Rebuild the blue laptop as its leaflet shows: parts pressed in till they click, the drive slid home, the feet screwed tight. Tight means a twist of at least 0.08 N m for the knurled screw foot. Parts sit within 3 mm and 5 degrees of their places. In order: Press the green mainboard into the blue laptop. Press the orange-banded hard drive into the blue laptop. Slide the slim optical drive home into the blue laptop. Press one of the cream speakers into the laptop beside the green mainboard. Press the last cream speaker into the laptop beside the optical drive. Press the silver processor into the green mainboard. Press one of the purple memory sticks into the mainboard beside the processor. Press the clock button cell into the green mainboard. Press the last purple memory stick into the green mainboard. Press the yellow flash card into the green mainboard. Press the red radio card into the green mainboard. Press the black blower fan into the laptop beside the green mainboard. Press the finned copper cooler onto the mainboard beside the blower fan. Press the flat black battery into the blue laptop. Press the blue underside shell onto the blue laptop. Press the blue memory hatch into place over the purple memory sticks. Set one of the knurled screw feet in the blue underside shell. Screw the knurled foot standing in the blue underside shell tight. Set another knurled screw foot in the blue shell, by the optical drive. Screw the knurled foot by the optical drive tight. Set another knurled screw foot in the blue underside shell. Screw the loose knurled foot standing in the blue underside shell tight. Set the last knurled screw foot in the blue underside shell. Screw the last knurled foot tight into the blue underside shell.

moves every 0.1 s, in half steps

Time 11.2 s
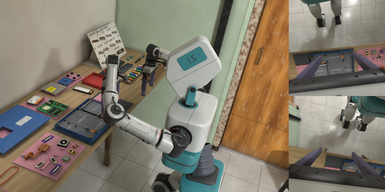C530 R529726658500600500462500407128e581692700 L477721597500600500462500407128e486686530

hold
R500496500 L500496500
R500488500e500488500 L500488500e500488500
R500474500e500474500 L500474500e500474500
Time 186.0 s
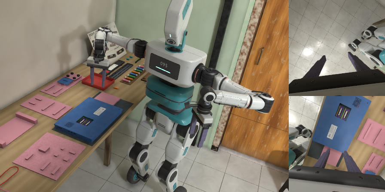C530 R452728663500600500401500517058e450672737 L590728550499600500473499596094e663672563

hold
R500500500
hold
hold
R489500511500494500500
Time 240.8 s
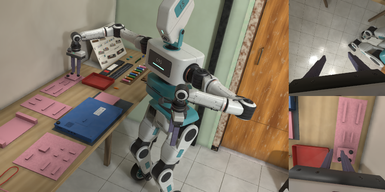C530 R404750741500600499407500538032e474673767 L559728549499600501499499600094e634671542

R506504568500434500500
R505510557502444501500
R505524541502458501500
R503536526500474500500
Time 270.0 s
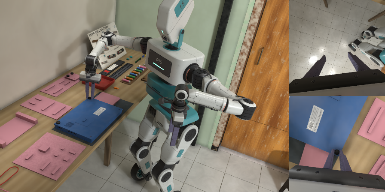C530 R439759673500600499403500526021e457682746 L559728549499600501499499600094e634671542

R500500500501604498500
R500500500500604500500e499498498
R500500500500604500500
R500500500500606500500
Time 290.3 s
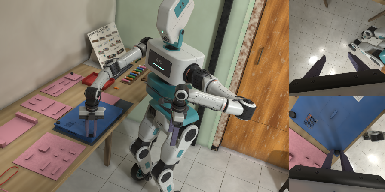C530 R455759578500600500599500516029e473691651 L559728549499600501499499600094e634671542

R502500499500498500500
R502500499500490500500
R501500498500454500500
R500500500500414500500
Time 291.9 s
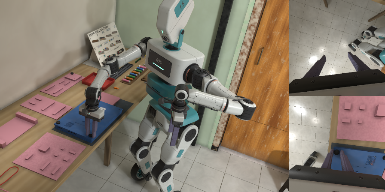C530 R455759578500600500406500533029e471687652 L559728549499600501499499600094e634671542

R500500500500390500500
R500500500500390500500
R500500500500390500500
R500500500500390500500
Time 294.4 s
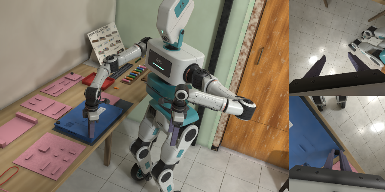C530 R455759578500600500525500403021e471684651 L559728549499600501499499600094e634671542

R499500502500606500500
R499500502500606500500
R499500502500608500500
R500500500500608500500
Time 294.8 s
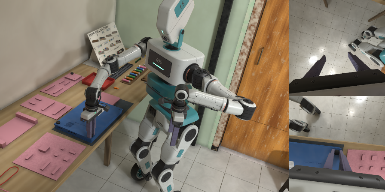C530 R455759578500600500447500415021e471686652 L559728549499600501499499600094e634671542

R500500500500606500500
R500500500500606500500
R498498501500606500500
R498498501500606500500
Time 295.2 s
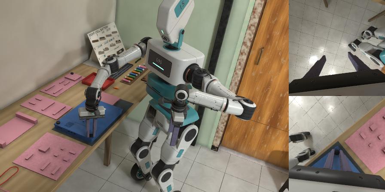C530 R455759578500600500402500479021e471686652 L559728549499600501499499600094e634671542

R498498501500608500500
R498498499500608500500
R498498499500606500500
R498498499498606499500
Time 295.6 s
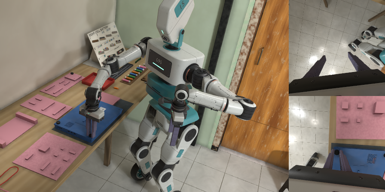C530 R455760578500600500418500557021e472687651 L559728549499600501499499600094e634671542

R498498501498606499500
R498498501500608500500e504512501
R498498501500608500500
R498498501500606500500
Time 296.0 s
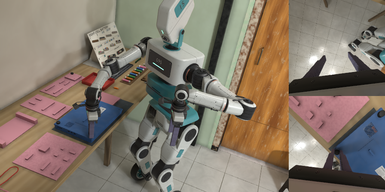C530 R455760578500600500484500599021e472689652 L559728549499600501499499600094e634671542

R498498501500606500500
R498498501500608500500
R498498501500606500500
R498498501500606500500
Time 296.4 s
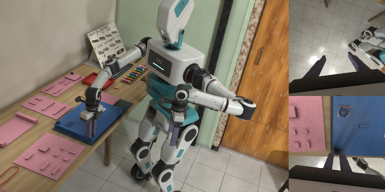C530 R455760578500600500560500580021e472690652 L559728549499600501499499600094e634671542

R498498501500608500500
R498498501500608500500
R498498501500598500500
R498498501500562500500
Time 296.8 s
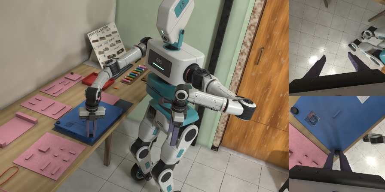C530 R455760578500600500598500518021e473691652 L559728549499600501499499600094e634671542

hold
hold
hold
R499498502500500500515
R499498502500500500508
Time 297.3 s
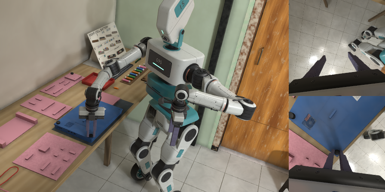C530 R455760578500600499599501513021e473691652 L559728549499600501499499600094e634671542

hold
hold
hold
R501500498
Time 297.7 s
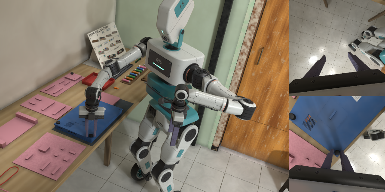C530 R455759578499600500599501513029e472691652 L559728549499600501499499600094e634671542

R501500498500474500500
R501500498500430500500
R500500500500400500500
R502500501502390501500
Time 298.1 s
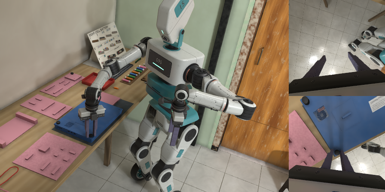C530 R455759578500600500584500555029e472690652 L559728549499600501499499600094e634671542

R500500500502390501500
R500500500500390500500
R500500500498390499500
R500500500500390500500
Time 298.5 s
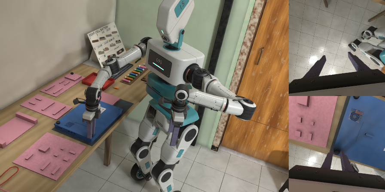C530 R455759578500600500515500599029e472689652 L559728549499600501499499600094e634671542

R500500500500390500500
R501500498500390500500
R498500499500392500500
R500500500500390500500
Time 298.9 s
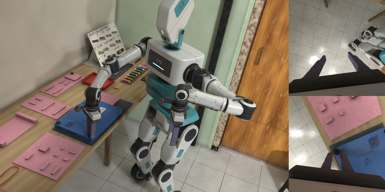C530 R455759578500600500437500578029e472687651 L559728549499600501499499600094e634671542

R500500500500390500500
R500500500500390500500
R500500500500390500500
R500500500500390500500
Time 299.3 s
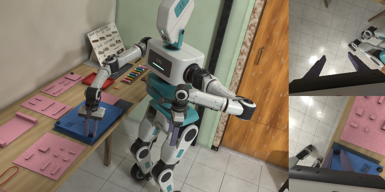C530 R455759578500600500400500506029e471686651 L559728549499600501499499600094e634671542

R500498500500390500500
R500500500500390500500
R500500500500392500500
R500500500500392500500
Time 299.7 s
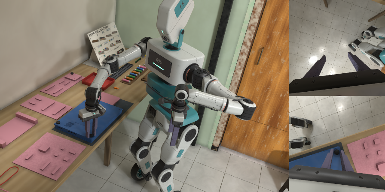C530 R455759578500600500428500430029e471685652 L559728549499600501499499600094e634671542

R500500500500390500500
R500500500500390500500
R500500500500390500500
R500500500500390500500
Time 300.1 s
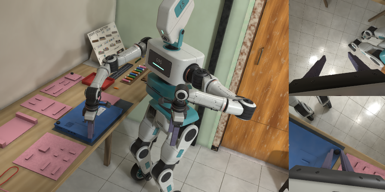C530 R455759578500600499504499400029e471685652 L559728549499600501499499600094e634671542

R500500500502400501500
R499500502502416501500
R500500500500442500500
R500500500500474500500
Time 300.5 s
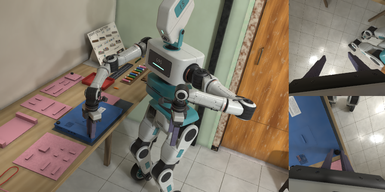C530 R455759578500600500562500421029e471684651 L559728549499600501499499600094e634671542

hold
hold
R500500500500500500481
hold
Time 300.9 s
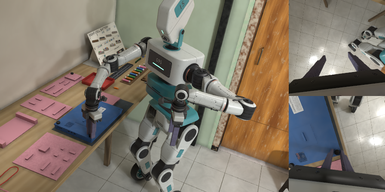C530 R455759578500600500564500423029e471684651 L559728549499600501499499600094e634671542

hold
hold
R499500502500508500500
R499500502500546500500e499508502
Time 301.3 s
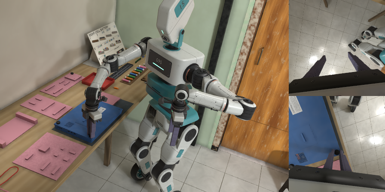C530 R455759578500600500559500419021e471684651 L559728549499600501499499600094e634671542

R499500502500586500500
R499500502500604500500
R499500502500606500500
R499500502500608500500
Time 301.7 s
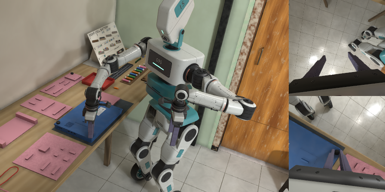C530 R455759578500600500486500401021e471685652 L559728549499600501499499600094e634671542

R499500502501608498500
R499498502501608498500
R499498502500608500500
R499498502500606500500
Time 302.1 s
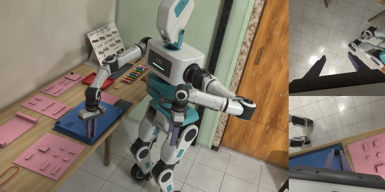C530 R455759578500600499418500442021e471686652 L559728549499600501499499600094e634671542

R499498502500606500500
R498498501500608500500
R498498501500606500500
R498498501500606500500
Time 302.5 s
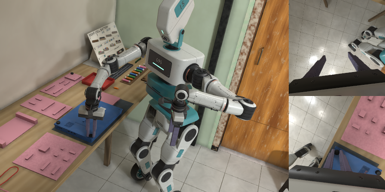C530 R455760578500600499402500519021e471686652 L559728549499600501499499600094e634671542

R498498501500608500500e503510497
R498498501500608500500
R498498501500606500500
R498498501501606498500
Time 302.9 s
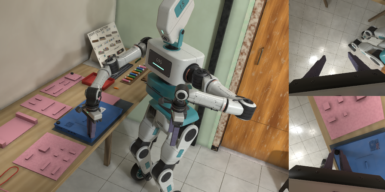C530 R455760578500600500446500584021e471688652 L559728549499600501499499600094e634671542

R498498501500606500500
R498498501500608500500
R498498501500608500500
R498498501500606500500
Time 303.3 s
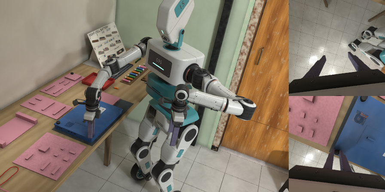C530 R455760578500600500524500597021e472689651 L559728549499600501499499600094e634671542

R498498501500606500500
R499498502500608500500
R499498502500608500500
R499498502500606500500
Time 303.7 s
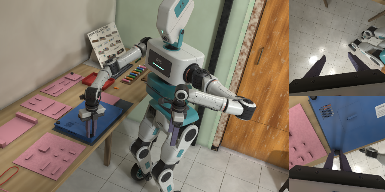C530 R455760578500600499587500550021e472690652 L559728549499600501499499600094e634671542

R499498502502598501500
R499498502502562501500
R499498502500522500500
hold
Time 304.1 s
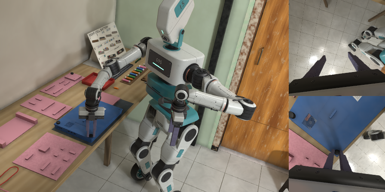C530 R455760578500600500599500514021e473690651 L559728549499600501499499600094e634671542

hold
R498498501502500501515
R498498501502500501508
R499498502500498500500
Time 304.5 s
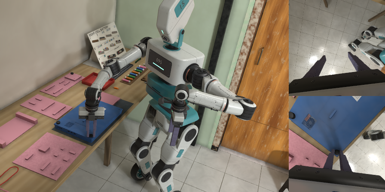C530 R455760578500600500599500514021e473690651 L559728549499600501499499600094e634671542

hold
hold
R501500498
R501500498500492500500
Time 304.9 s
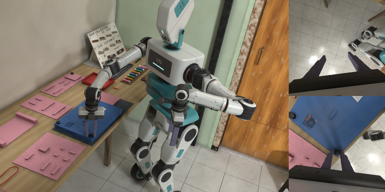C530 R455759578500600500599500515029e473690651 L559728549499600501499499600094e634671542

R500500500500454500500
R500500500500412500500
R500500500500394500500
R501500498500390500500
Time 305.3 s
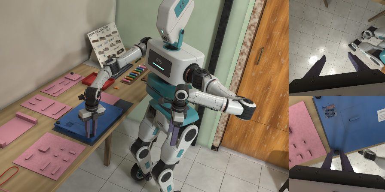C530 R455759578500600500570500572029e472689651 L559728549499600501499499600094e634671542

R500500500499390502500
R500500500499390502500
R500500500500390500500
R501500498501390498500
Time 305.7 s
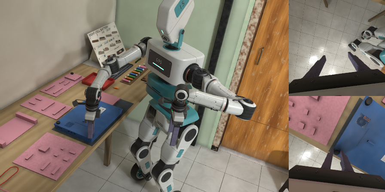C530 R455759578500600500494500600029e472688652 L559728549499600501499499600094e634671542

R501500498500390500500
R500500500500390500500
R499500502500390500500
R500500500500392500500
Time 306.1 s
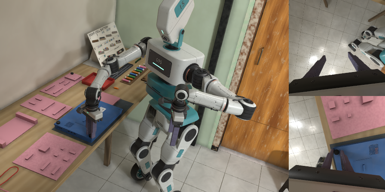C530 R455759578500600500422500562029e471687651 L559728549499600501499499600094e634671542

R500500500500392500500
R500500500500390500500e499504502
R500500500500390500500
R500500500500390500500
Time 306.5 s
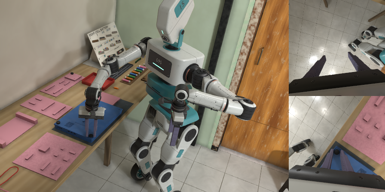C530 R455759578500600500401500484029e471687652 L559728549499600501499499600094e634671542

R500498500500390500500
R500500500500390500500
R500500500500390500500
R500500500500390500500
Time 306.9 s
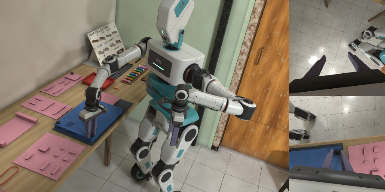C530 R455759578500600500445499416029e471686652 L559728549499600501499499600094e634671542

R500500500500390500500
R500500500500390500500
R500500500500390500500
R500500500502394501500
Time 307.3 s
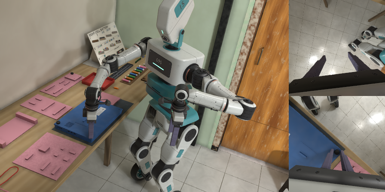C530 R455759578500600499525499403029e470685652 L559728549499600501499499600094e634671542

R500500500502408501500
R500500500500428500500
R500500500500460500500
hold
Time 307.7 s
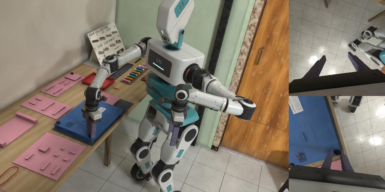C530 R455759578500600500564500423029e471685651 L559728549499600501499499600094e634671542

hold
R500500500500500500500
R500500500500500500481
hold
hold
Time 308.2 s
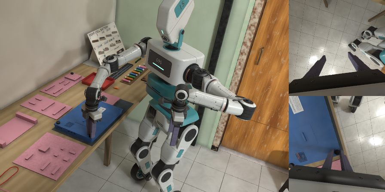C530 R455759578500600500564500423021e471685651 L559728549499600501499499600094e634671542

hold
hold
hold
R499500502500524500500
R499500502500568500500
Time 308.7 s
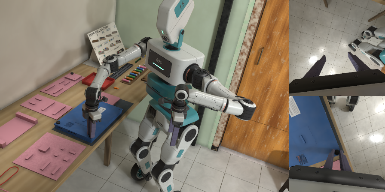C530 R455759578500600500552500415021e471685651 L559728549499600501499499600094e634671542

R499500502500596500500
R499500502500606500500
R499500502500608500500
R499500502500608500500
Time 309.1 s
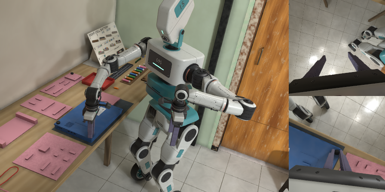C530 R455759578500600500476500403021e471685651 L559728549499600501499499600094e634671542

R499500502500606500500
R499500502500606500500e502510501
R499500502500608500500
R499500502500608500500
